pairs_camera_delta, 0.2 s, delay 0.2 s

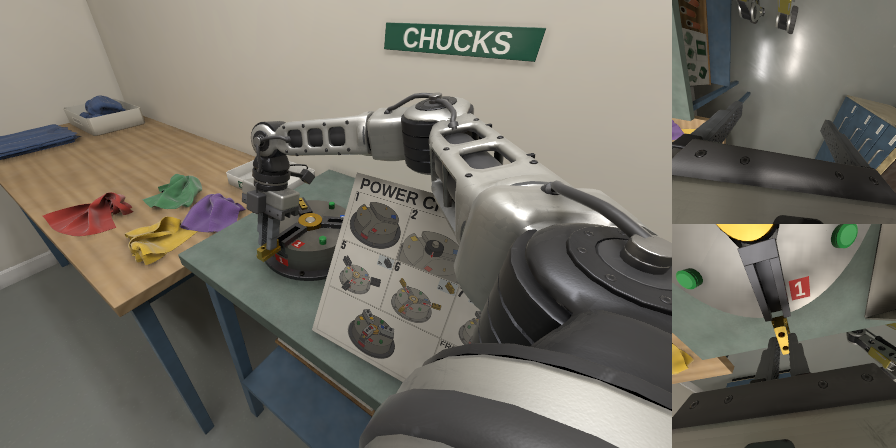R -142 35 638, -14 90 42, 80 35 -49, 14. L -366 68 -7, 0 81 58, -61 46 -65, 110. Base. Head -53 36. Camera 1359, 0 -81 -58

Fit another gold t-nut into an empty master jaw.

R: position x=+5 y=-4 z=+5 rotation rx=-0.4 ry=+0.0 rz=+0.0 grip=-13 | L: position x=+0 y=+0 z=+0 | base forward=+0 left=+0 turn_left=+0.0 | head pan=+0.1 tilt=+0.0
